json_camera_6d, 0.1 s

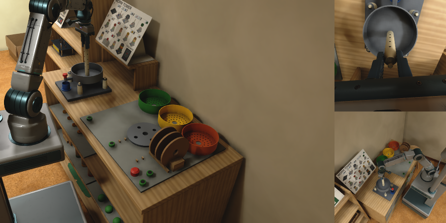R -450 -364 1623, -11 82 57, -74 -45 50, 23. Camera 942, 11 -82 -57
{"arm": {"position": [-0.450, -0.364, 1.623], "rotation": [-0.662, 0.367, -0.653, -0.741, -0.448, 0.500], "gripper": 0.023}}

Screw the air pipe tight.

{"arm": {"position": [-0.450, -0.364, 1.623], "rotation": [-0.694, 0.347, -0.631, -0.712, -0.464, 0.528], "gripper": 0.012}}
